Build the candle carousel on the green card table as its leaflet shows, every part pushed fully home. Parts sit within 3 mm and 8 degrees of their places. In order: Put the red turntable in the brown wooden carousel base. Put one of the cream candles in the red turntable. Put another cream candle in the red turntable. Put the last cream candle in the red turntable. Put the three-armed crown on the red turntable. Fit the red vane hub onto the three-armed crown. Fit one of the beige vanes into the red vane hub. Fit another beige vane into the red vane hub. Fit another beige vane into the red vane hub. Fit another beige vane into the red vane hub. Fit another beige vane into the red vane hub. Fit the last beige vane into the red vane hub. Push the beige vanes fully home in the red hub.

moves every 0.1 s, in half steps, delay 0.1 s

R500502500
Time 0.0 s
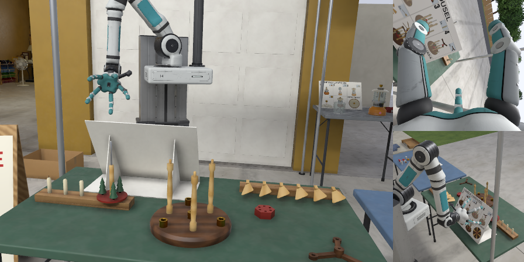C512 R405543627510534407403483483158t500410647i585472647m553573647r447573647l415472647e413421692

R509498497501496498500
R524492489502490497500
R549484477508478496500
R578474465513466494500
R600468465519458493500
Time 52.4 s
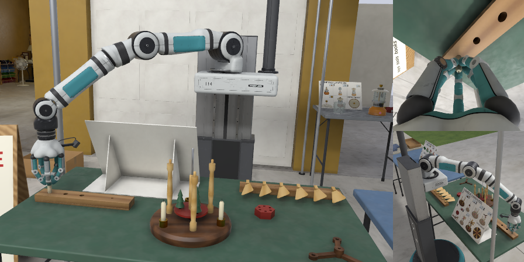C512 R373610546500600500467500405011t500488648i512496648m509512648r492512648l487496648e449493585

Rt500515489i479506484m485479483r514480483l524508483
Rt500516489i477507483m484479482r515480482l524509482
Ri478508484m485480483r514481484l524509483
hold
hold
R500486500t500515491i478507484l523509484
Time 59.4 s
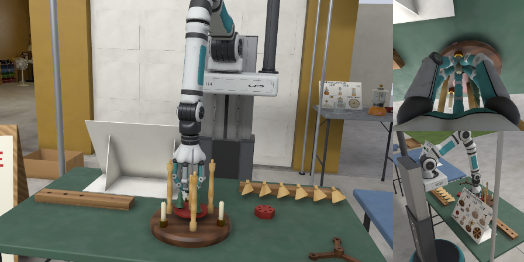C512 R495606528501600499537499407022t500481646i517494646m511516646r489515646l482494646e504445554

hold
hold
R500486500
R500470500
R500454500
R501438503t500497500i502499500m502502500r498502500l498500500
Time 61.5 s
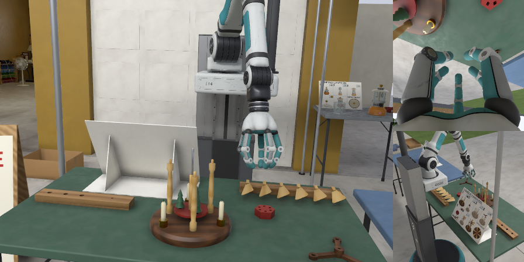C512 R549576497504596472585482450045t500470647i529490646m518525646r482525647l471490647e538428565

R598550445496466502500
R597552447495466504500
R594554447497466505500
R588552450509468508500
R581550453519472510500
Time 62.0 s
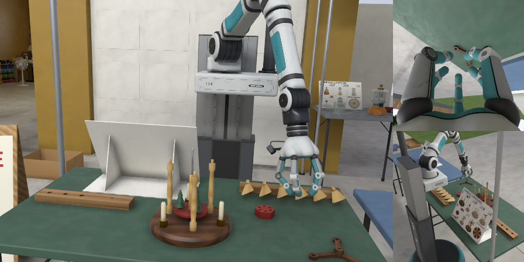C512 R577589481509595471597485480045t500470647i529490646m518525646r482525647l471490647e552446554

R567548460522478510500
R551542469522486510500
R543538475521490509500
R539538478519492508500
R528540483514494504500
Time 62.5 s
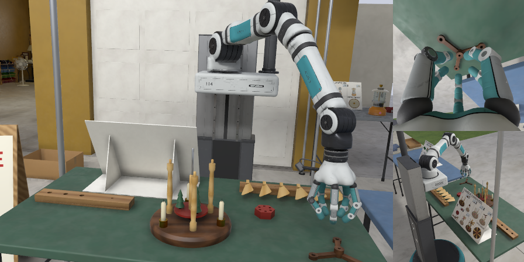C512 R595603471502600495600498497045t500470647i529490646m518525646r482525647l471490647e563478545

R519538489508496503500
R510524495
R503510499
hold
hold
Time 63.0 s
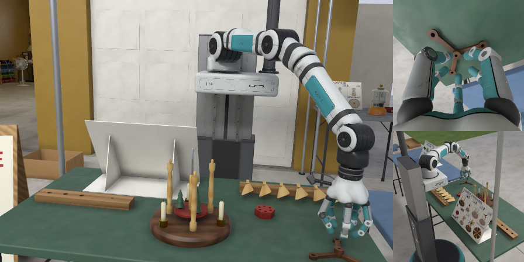C512 R599610468500600501600500500045t500470647i529490646m518525646r482525647l471490647e565490545

hold
hold
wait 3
R496498502
hold
R499498502
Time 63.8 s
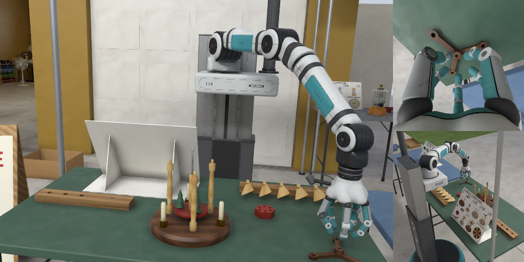C512 R599610468500600500600500499045t500470647i529490646m518525646r482525647l471490647e565489545

hold
hold
R496514499
R495530497
R495542497
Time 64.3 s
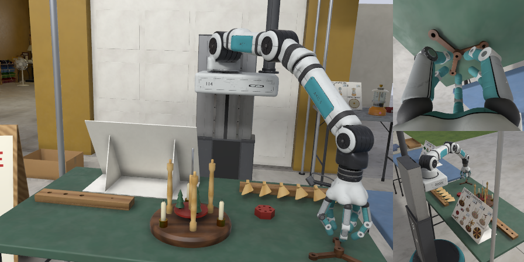C512 R598613468500600501600500499045t500470647i529490646m518525646r482525647l471490647e564493545

R497546498
R497542501
R497532501
R499518502
hold
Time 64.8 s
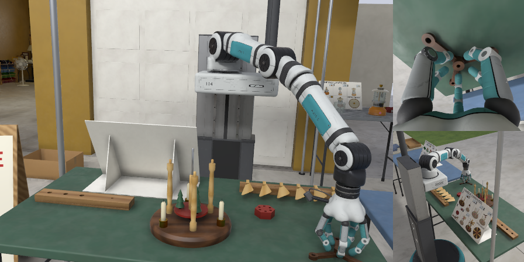C512 R598622467500600501600500499045t500470647i529490646m518525646r482525647l471490647e564505546

R499500502
Rt500502500i499501500m499499500r501499500l502501500
Rt500505500i496502500m497496500r503496500l505502500
Rt500505500l505502500
Rt500505500i495501500m497496500r503496500l505502500
Rt500505500i495501500m497496500r503496500l506502500
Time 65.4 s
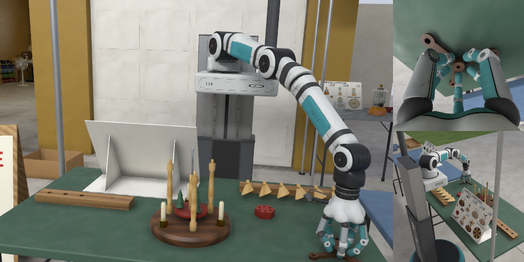C512 R598622467500600500600500499037t500474647i526492647m516522647r484522647l475492647e564505546

Rt500505500i495501500m497496500r503496500l506502500
Rt500505500i495502500m497496500r503496500l506502500
Rt500505500i495502500m497496500r503496500l506502500
Rt500505500i495502500m497496500r503496500l506502500
Rt500499500i495502500m497496500r503495500l502500499
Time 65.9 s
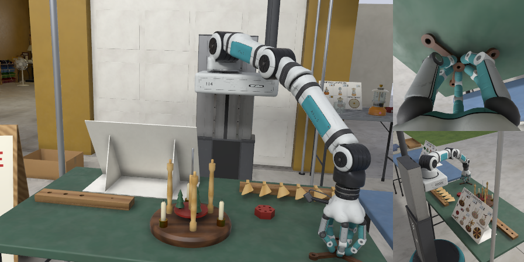C512 R598622467500600500600500499023t500482647i519494647m512516647r489516647l483495648e564505546

Rt500505497i493502496m496494496r504494496l509502495
Rt500516490i479507486m487482486r513482486l523507485
Rt500526484i468511475m481473476r520473475l534511474
Rt500528481i465512471m479471472r522471471l537512469
Rr521471472l536510470
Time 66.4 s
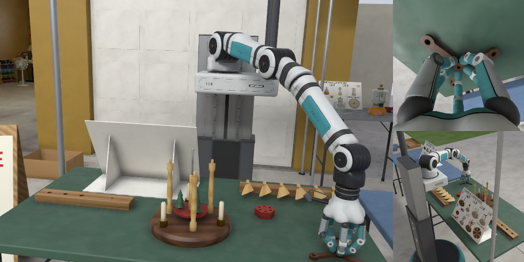C512 R598622467500600500600500499018t500484646i516493646m511514646r490514646l485497646e564505546

Rt500526482m478471472l536508470
Ri467513472
hold
hold
R499484502
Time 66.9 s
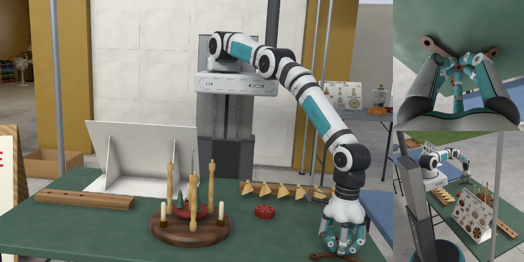C512 R598622467500600500600500499018t500484646i516493646m511514646r490514646l485497646e564505546

R496464502
R493436503500502500500
R486412507500504500500i467514472l537507470
R471394512500510500500
R453390517500514500500
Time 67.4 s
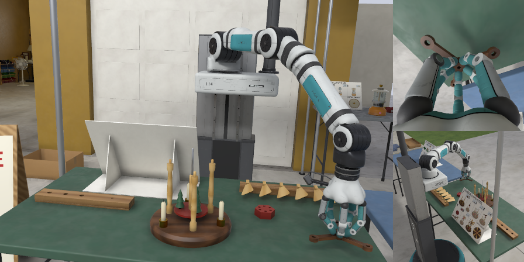C512 R596607468500600500600500497018t500484646i516494646m511514646r490514646l485496646e563488545

R437396523500518500500
R424404529502520501500
R414414532502518501500
R408422535502518501500
R401430538503520499500
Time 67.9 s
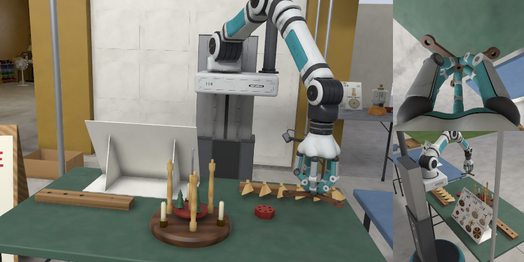C512 R577580475500600499598500480018t500484646i516494646m511514646r490514646l485496646e554455549

R397436537503520499500
R394444538502518501500
R390450540502518501500i467514472m477471471r522472472l537506470
R389454542502520501500
R388456539502520501500
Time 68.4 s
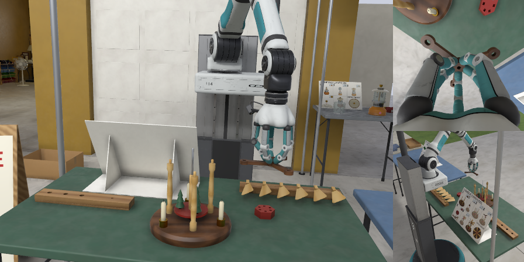C512 R546563486501600500592499461018t500484646i516494646m510514646r490514646l485496646e536431561

R388458539502518501500
R387462541502518501500
R386464543501520503500
R386468543501518503500
R390478540500514500500
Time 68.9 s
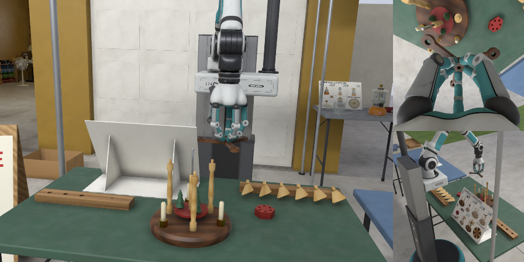C512 R518553496500600500584500446018t500484646i516494646m510514646r490514646l485496646e525423570

R398492539500512500500
R425510527
R457526518502502501500
R483522508
Rt500525483i467515472l537505470
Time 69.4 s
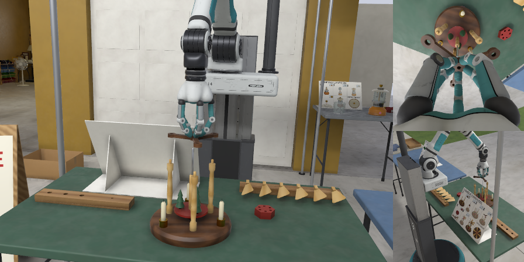C512 R498554504501600501580500440018t500484646i516494646m510514646r490514646l485496646e515420574

hold
hold
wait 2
R500502500
hold
hold
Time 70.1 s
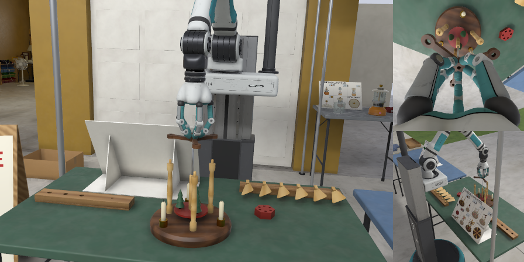C512 R498555503500600501580500441018t500484646i516494646m510515646r490514646l485496646e515421573

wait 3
Rm478471471r523473472
hold
hold
R499510502499502502500
R499520502
R499522502499502502500
R499520502
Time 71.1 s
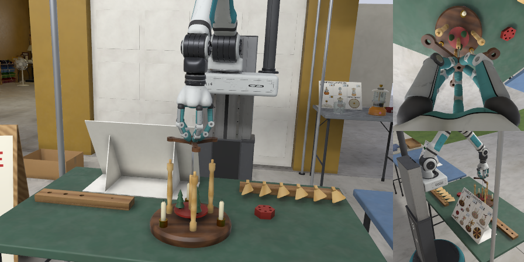C512 R498558503500600500580500440018t500484646i517494646m510514646r490514646l485496646e515422572

R499516502
R499516502
R499518502
R499522502
R499522502
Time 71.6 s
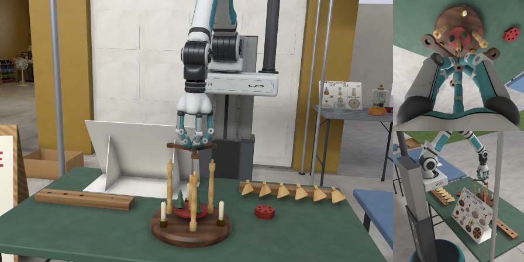C512 R498562503499600500580501439018t500484646i517494646m510514646r490514646l485496646e514424570

R501520503
hold
R499502502
R499500502
hold
hold
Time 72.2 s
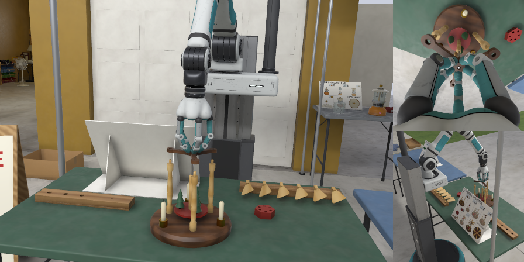C512 R498566503499600500580501439018t500484646i517494646m510514646r490514646l485496646e514426568

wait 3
Ri467515472r524473472
R499502502
R499510502
R499520502502500501500
R499524502
R501524503
R501518503
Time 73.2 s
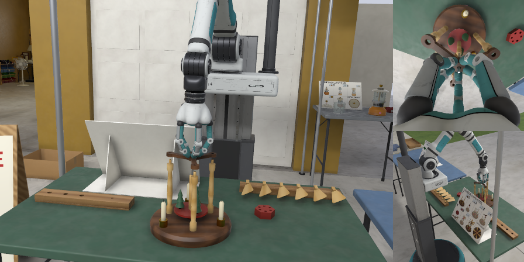C512 R497570503499600501580502440018t500484646i517494646m510514646r490514646l485496646e513428565

R499514502
R499514502
R499516502
R500516500
R499514502
